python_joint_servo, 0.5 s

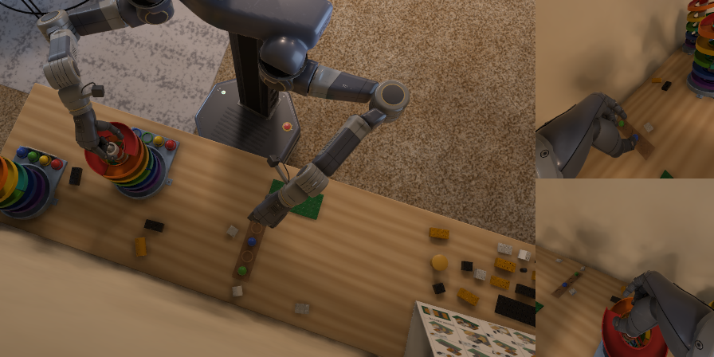R joints 46 81 -56 102 85 -80 45, 487 -92 1103, -14 44 -88, 96 27 -2, 27, tips 15 18 124, 15 76 126, 6 43 74, -10 40 66, -21 39 59. L joints 96 92 -88 107 110 -51 -4, 432 331 999, 2 -27 -96, -97 24 -8, 23, tips 15 -21 124, 15 -73 125, 6 -43 74, -10 -40 66, -22 -39 59. Torso joints 547. Base. Camera 576 446 2250, -19 -11 -98, -49 87 0
right.servo_j([0.807, 1.418, -0.986, 1.778, 1.475, -1.398, 0.788])
right.gripper.move(0.027)
right.move_thumb(0.015, 0.018, 0.124)
right.move_index(0.015, 0.076, 0.126)
right.move_middle(0.006, 0.043, 0.074)
right.move_ring(-0.010, 0.040, 0.066)
right.move_little(-0.021, 0.039, 0.059)
left.servo_j([1.674, 1.606, -1.529, 1.868, 1.926, -0.884, -0.072])
left.gripper.move(0.023)
left.move_thumb(0.015, -0.021, 0.124)
left.move_index(0.015, -0.073, 0.125)
left.move_middle(0.006, -0.043, 0.074)
left.move_ring(-0.010, -0.040, 0.066)
left.move_little(-0.022, -0.039, 0.059)
torso.move(0.547)
base.move(0.000, 0.000, 0.000)

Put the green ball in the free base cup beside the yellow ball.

right.move_index(0.015, 0.075, 0.126)
left.move_ring(-0.010, -0.041, 0.066)
left.move_little(-0.021, -0.039, 0.059)
base.move(-0.026, 0.138, 0.001)
